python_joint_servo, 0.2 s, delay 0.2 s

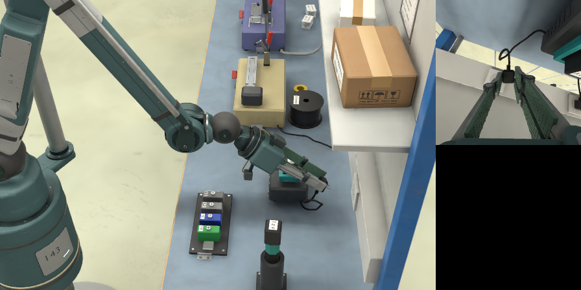R joints -35 23 150 -9 36 -7, 747 473 165, 71 39 -58, -62 74 -26, 31. Torso joints 108. Camera 1208 -569 1296, -45 60 -66, 82 58 -4
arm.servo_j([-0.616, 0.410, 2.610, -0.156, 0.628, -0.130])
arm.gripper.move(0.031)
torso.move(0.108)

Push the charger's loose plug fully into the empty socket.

arm.servo_j([-0.625, 0.496, 2.752, -0.273, 0.384, 0.162])
arm.gripper.move(0.001)
